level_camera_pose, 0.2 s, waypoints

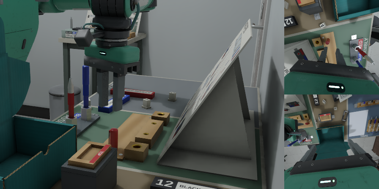R -171 15 528, 0 100 0, -25 0 -97, 110. L -57 231 711, -1 100 0, -78 -1 63, 29. Camera 1156, 1 28 96, 100 -4 0
R457504382500600500475500403110 L486558428499600500422499563029

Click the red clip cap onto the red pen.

L488563424500600500407500536029
